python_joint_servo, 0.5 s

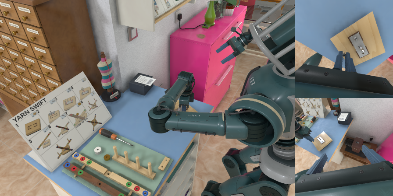R joints 2 57 26 133 -93 81 -7, 399 -290 237, 59 49 -64, 64 -77 0, 110. L joints 82 28 -90 107 -98 89 108, 405 68 77, 0 1 -100, 49 -87 -1, 10. Torso joints 359. Base. Camera -50 834 909, 52 -57 -64, -77 -64 -6
right.servo_j([0.026, 1.003, 0.461, 2.315, -1.628, 1.422, -0.114])
right.gripper.move(0.110)
left.servo_j([1.434, 0.490, -1.573, 1.869, -1.703, 1.550, 1.893])
left.gripper.move(0.010)
torso.move(0.359)
base.move(0.000, 0.000, 0.000)

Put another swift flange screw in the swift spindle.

left.servo_j([1.421, 0.273, -1.572, 1.585, -1.711, 1.531, 1.817])
left.gripper.move(0.007)
